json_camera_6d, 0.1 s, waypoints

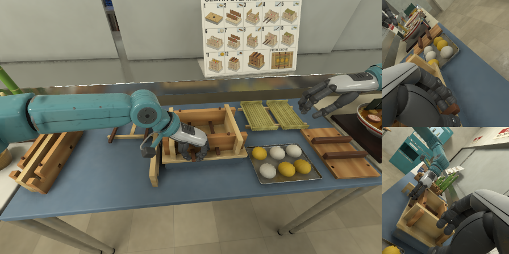R 340 -45 457, -41 62 67, -91 -35 -22, 30, tips 15 24 125, 24 70 126, 6 69 126. L 8 91 499, 2 69 72, -99 12 -9, 14, tips 14 -32 125, 24 -60 126, 6 -62 126. Base. Head -5 45. Camera 496, 0 -71 -70
{"right": {"position": [0.340, -0.045, 0.457], "rotation": [-0.098, 0.701, -0.706, -0.909, -0.352, -0.224], "gripper": 0.030, "thumb": [0.015, 0.024, 0.125], "index": [0.024, 0.070, 0.126], "middle": [0.006, 0.069, 0.126]}, "left": {"position": [0.008, 0.091, 0.499], "rotation": [0.150, 0.712, -0.686, -0.988, 0.123, -0.088], "gripper": 0.014, "thumb": [0.014, -0.032, 0.125], "index": [0.024, -0.060, 0.126], "middle": [0.006, -0.062, 0.126]}, "base": [0.000, 0.000, 0.000], "head": [-0.095, 0.778]}

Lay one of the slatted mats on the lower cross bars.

{"right": {"position": [0.339, -0.044, 0.457], "rotation": [-0.098, 0.701, -0.706, -0.909, -0.352, -0.224], "gripper": 0.031, "thumb": [0.016, 0.023, 0.125], "index": [0.024, 0.070, 0.126], "middle": [0.006, 0.069, 0.126]}, "left": {"position": [0.010, 0.116, 0.473], "rotation": [0.157, 0.711, -0.686, -0.987, 0.134, -0.087], "gripper": 0.020, "thumb": [0.015, -0.030, 0.125], "index": [0.024, -0.065, 0.126], "middle": [0.006, -0.064, 0.126]}, "base": [0.000, 0.000, 0.000], "head": [-0.112, 0.787]}
